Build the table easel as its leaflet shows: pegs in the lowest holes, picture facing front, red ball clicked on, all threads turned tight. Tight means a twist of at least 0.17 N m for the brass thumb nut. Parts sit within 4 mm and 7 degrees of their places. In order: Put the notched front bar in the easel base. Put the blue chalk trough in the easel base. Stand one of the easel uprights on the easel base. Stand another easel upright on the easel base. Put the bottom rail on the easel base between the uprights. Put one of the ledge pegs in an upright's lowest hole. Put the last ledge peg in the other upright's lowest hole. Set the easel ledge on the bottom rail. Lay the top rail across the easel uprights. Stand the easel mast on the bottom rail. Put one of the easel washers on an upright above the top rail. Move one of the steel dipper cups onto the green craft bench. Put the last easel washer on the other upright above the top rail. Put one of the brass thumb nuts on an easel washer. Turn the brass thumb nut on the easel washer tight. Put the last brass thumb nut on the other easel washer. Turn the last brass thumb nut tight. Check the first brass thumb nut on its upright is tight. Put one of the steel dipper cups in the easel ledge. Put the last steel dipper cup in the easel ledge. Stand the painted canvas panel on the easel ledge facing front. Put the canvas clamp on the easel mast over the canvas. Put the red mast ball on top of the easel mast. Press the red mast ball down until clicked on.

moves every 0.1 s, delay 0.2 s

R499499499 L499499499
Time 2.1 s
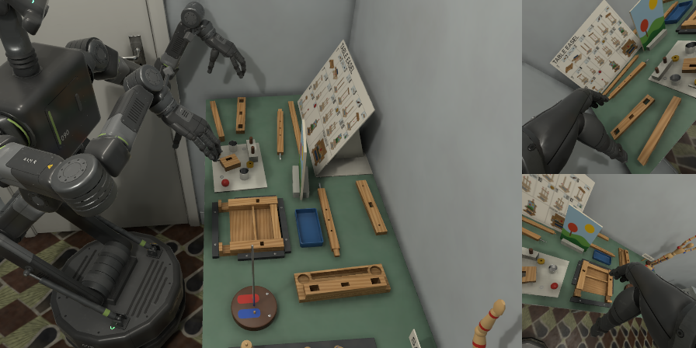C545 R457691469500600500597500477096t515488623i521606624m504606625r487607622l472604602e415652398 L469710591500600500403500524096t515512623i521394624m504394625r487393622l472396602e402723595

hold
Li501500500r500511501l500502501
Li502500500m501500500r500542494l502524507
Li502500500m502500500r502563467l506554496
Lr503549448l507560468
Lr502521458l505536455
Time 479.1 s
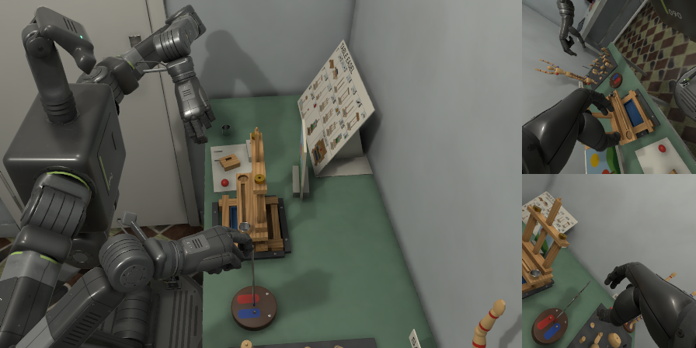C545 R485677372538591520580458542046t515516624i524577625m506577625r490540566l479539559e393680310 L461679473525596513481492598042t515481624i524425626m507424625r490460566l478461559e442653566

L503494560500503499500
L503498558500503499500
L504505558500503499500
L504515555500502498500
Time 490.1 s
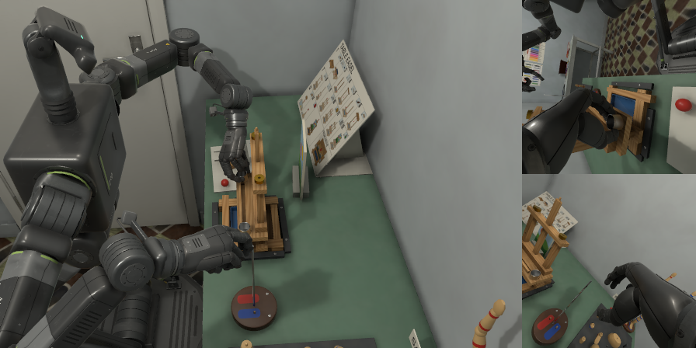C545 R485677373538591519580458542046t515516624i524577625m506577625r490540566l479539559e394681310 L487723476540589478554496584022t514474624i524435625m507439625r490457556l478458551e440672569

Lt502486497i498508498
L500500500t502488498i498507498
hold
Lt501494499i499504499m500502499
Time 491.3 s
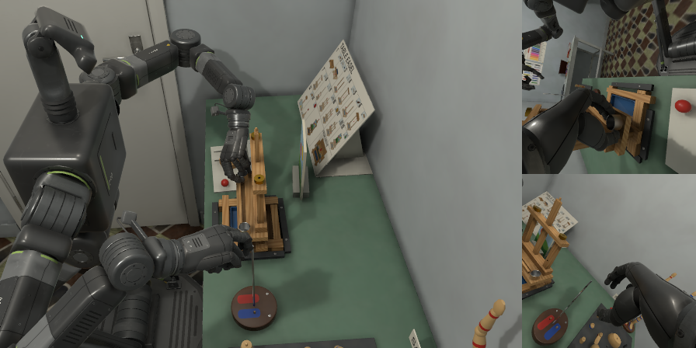C545 R485677373538591519580458542046t515516624i524577625m506577625r490540566l479539559e394681310 L487723476538590478554497584028t515478624i524434625m506437624r490457556l478458551e441673568

Lt500498500i500494501m501495502
L499493500
L497480501i500494501
L494468502499498501500i500495501
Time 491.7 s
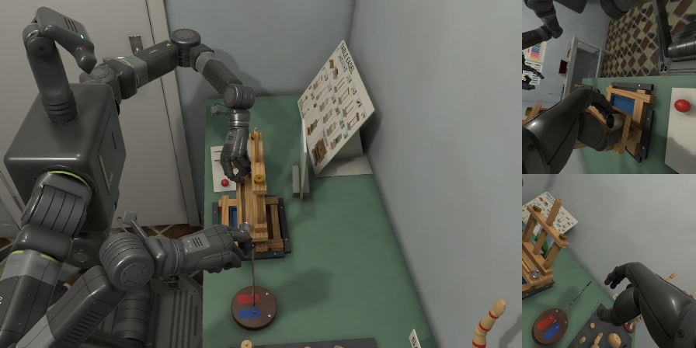C545 R485677373538591519580458543046t515516624i524577625m506577625r490540566l479539559e394681310 L487723476538590478554497584030t515478624i524432625m507434625r490457556l478458551e441673568

L490462506498495502500i500500501m500498500r500501502l500501501e489483508
L488463509497491504500t500498500i500501500m499500499r500503510l501503509e484483511
L490467509496487506500t501494499i499504499m499502498r500503508l501503507
L493471508495484507500t500499500i500503499m499501499r500501507l501501506
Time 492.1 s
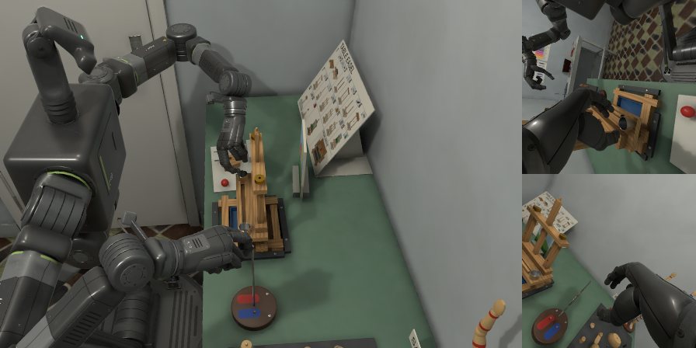C545 R485677373538591520580458542046t515516624i524577625m506577625r490540566l479539559e394681310 L484711477538590478551500586034t515478624i524427626m507430626r490458557l478459552e439669570

L495474507495482508500t500496500i500504500m500502500r500500501l500500501
L496475507495481508500t500492498i500505499m500504499r500499498l500499498
L497476507495482508500t501487497i499507498m500506498r500500497l501500497
L499477509495482508500t500504501i500498500m500497501r500500502l500500501
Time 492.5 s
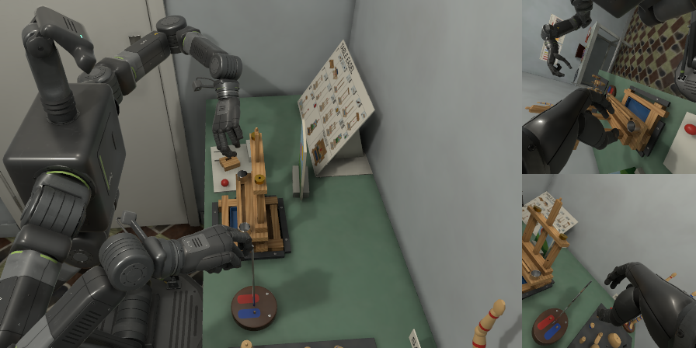C545 R485677373538591519580458542046t515516624i524577625m506577625r490540566l479539559e393680310 L481700480534592481530509595026t515473624i524431625m506433625r490460565l479461559e432664574

L500480509495482508500r500500502l500500502
L503483509495482508500r500500502l500500502
L506485509495482508500r500500501
L508488510495482508500e489493505
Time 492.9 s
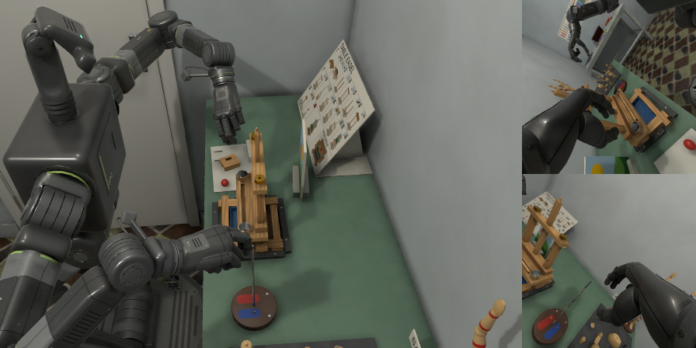C545 R485677373538591520580458542046t515516624i524577625m506577625r490540566l479539559e393680310 L480692483528594482504517598027t515474624i524431625m506431625r490460565l479461559e426662577

L510490511495481508500
L512492511495482508500
L514493511495482508500
L514495511496482508500
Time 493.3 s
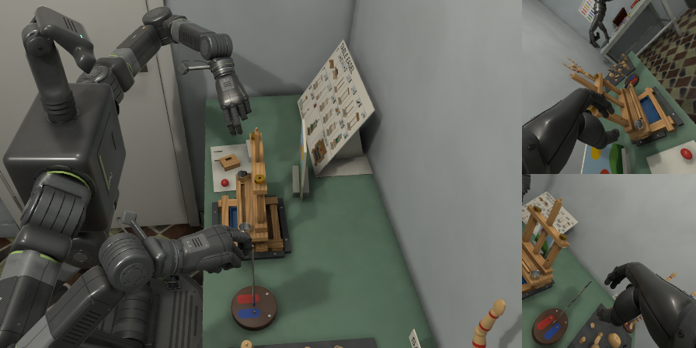C545 R485677373538591519580458542046t515516624i524577625m506577625r490540566l479539559e393680310 L483687487522596482478523595030t515475624i524431625m506431625r490460566l479461559e422660578

L514495511496482508500
L515495511496482508500
L516495512496482508500
L517497511496482508500
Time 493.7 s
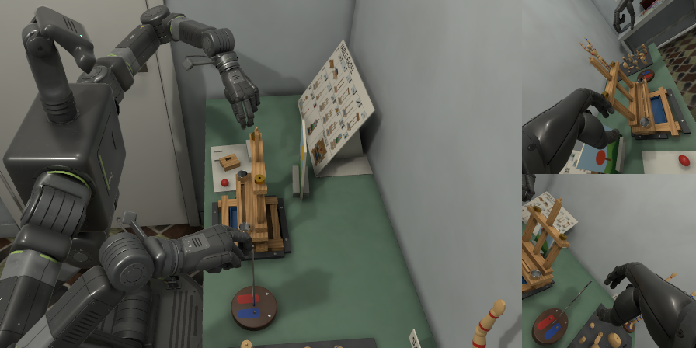C545 R485677373538591519580458542046t515516624i524577625m506577625r490540566l479539559e393680310 L488685491516597480453525585030t515475624i524431625m506431625r490460566l479461559e421659579

L519498511496482508500
L521499511496482508500
L523500510496482508500
L525502510496481508500e508494496
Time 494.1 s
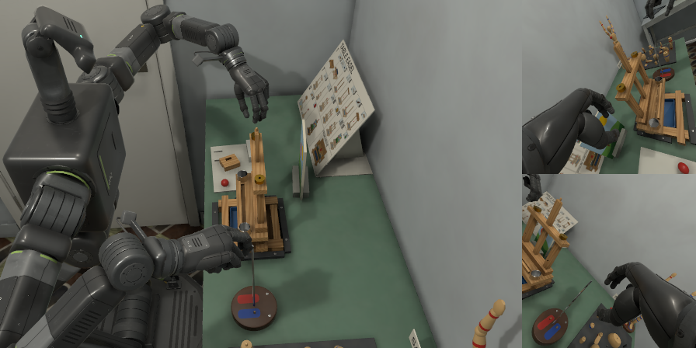C545 R485677373538591519580458542046t515516624i524577625m506577625r490540566l479539559e393680310 L495684496510597478431522569030t515475624i524431625m506431625r490460566l479461559e421658578

L528504510496481507500e511493494
L531506510496482507500
L534507509496482508500
L536509509496482508500
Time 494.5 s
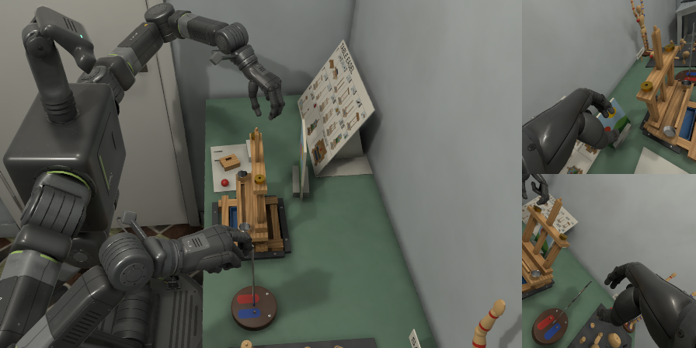C545 R485677373538591519580458542046t515516624i524577625m506577625r490540566l479539559e393680310 L505686499505597475414517548030t515475624i524431625m506431625r490460566l479461559e425656577

L538511509496482508500
L538511509497482508500
L539511509497482508500e525496483
L535514508497484507500e521496485
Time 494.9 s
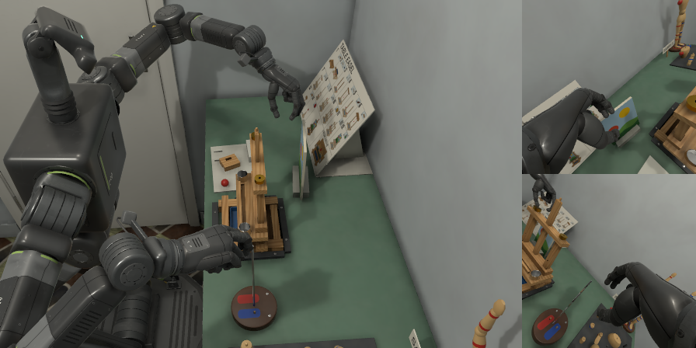C545 R485677373538591519580458542046t515516624i524577625m506577625r490540566l479539559e394681310 L519689503501595470404509525030t515475624i524431625m506431625r490460566l479461559e433655573

L526520506497487505500
L515520504499492503500
L506512502
L501502501500499499500
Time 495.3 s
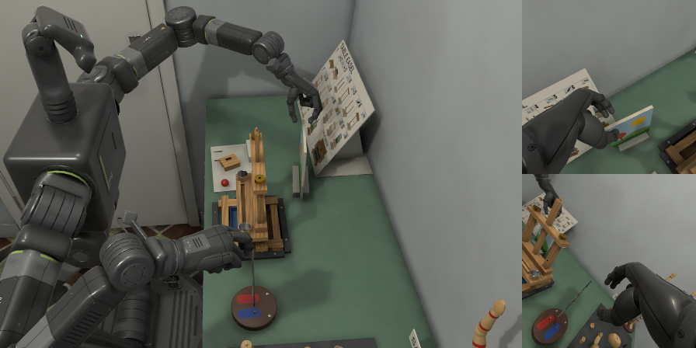C545 R485677373538591519580458542046t515516624i524577625m506577625r490540566l479539559e393680310 L531696505498594466400500505030t515475624i524431625m506431625r490460566l479461559e441654567

hold
hold
hold
hold
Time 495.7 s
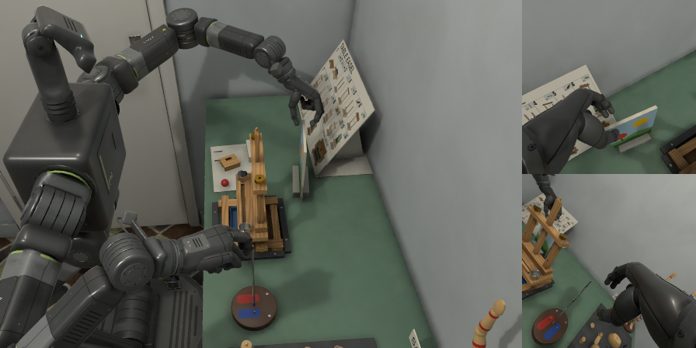C545 R485677373538591519580458542046t515516624i524577625m506577625r490540566l479539559e393680310 L532698505499594466400500503030t515475624i524431625m506431625r490460566l479461559e442655566

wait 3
L499507500
L499515500500500501500
L500519501
L500515501
L500508501
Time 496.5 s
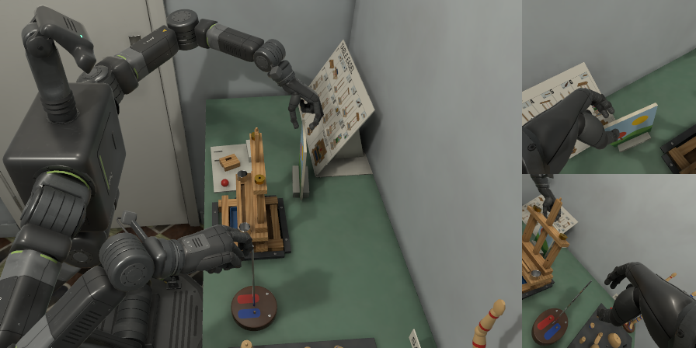C545 R485677373538591519580458542046t515516624i524577625m506577625r490540566l479539559e393680310 L532701505499594466400500503030t515475624i524431625m506431625r490460566l479461559e442656566

hold
hold
Lt500497500i500501500m500503500
Lt500494500i500504500m500505500
Lm500505500
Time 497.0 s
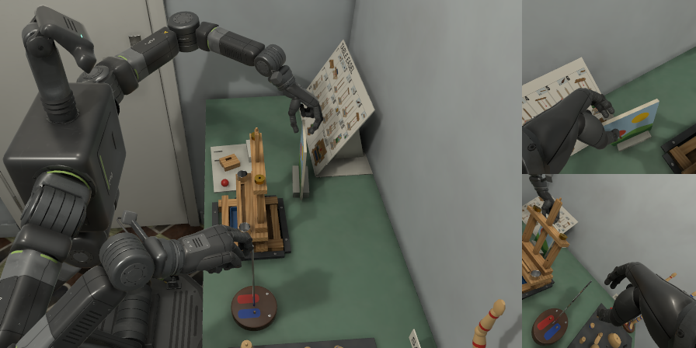C545 R485677373538591519580458542046t515516624i524577625m506577625r490540566l479539559e393680310 L532705505499594466400500503030t515475624i524431625m506431625r490460566l479461559e443658566

Lt500495500i500504500m500505500
Lt500496500i500504500m500505500
Lt500496500i500504500m500505500
Lt500496500i500504500m500505500
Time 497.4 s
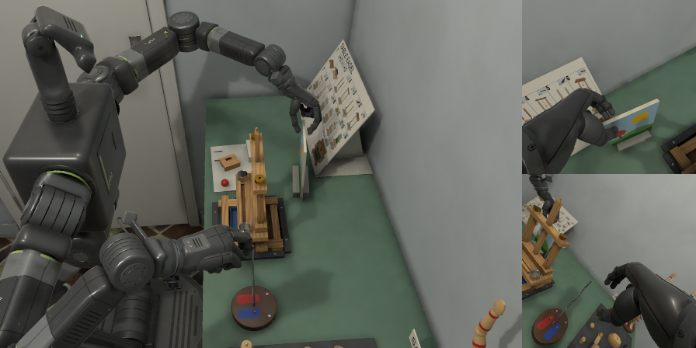C545 R485677373538591519580458542046t515516624i524577625m506577625r490540566l479539559e393680310 L532705505499594466400500503019t515469624i524435625m506436625r490460566l479461559e443658566

Lt500496500i500504500m500505500
Lt500496500i500504500m500505500
Lt500495500i500504500m500506500
Lt500500499i500504500m500500499
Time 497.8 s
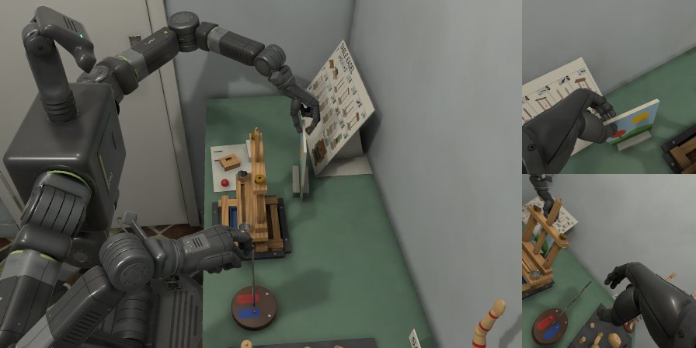C545 R485677373538591519580458542046t515516624i524577625m506577625r490540566l479539559e393680310 L532705505499594466400500503008t515465625i524440625m506443626r490460566l479461559e443658566

Li500504500
hold
Lt500489497i499502499m499506498r500500499
Lt501480494i498505497m499510496r500500497l500500498
